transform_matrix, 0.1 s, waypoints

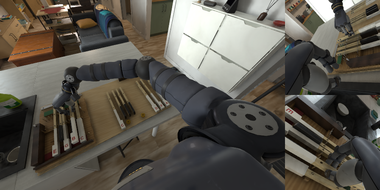R 554 124 1005, 1 4 -100, 9 100 4, 6, tips 15 36 124, 24 57 125, 6 58 125, -10 42 56, -22 42 51. L 520 441 1132, 11 -27 -96, -35 89 -29, 14, tips 15 -32 124, 23 -61 125, 6 -61 125, -10 -40 66, -21 -39 59. Base. Camera 113 -41 1498, 51 -34 -79, -55 -83 0
right matrix: -0.996 0.086 0.005 0.554 0.086 0.996 0.037 0.124 -0.002 0.037 -0.999 1.005; gripper: 0.006; thumb: 0.015 0.036 0.124; index: 0.024 0.057 0.125; middle: 0.006 0.058 0.125; ring: -0.010 0.042 0.056; little: -0.022 0.042 0.051
left matrix: -0.932 -0.346 0.105 0.520 -0.361 0.891 -0.275 0.441 0.001 -0.294 -0.956 1.132; gripper: 0.014; thumb: 0.015 -0.032 0.124; index: 0.023 -0.061 0.125; middle: 0.006 -0.061 0.125; ring: -0.010 -0.040 0.066; little: -0.021 -0.039 0.059
base: 0.000 0.000 0.000

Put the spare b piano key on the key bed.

right matrix: -0.995 0.094 0.025 0.554 0.095 0.995 0.034 0.124 -0.021 0.036 -0.999 1.001; gripper: 0.000; thumb: 0.017 0.051 0.119; index: 0.022 0.051 0.123; middle: 0.006 0.053 0.123; ring: -0.010 0.041 0.057
left matrix: -0.935 -0.341 0.101 0.520 -0.356 0.895 -0.270 0.441 0.002 -0.288 -0.958 1.132; thumb: 0.015 -0.033 0.124; index: 0.024 -0.061 0.125; middle: 0.006 -0.060 0.125; little: -0.021 -0.039 0.060
base: 0.000 0.000 -0.001
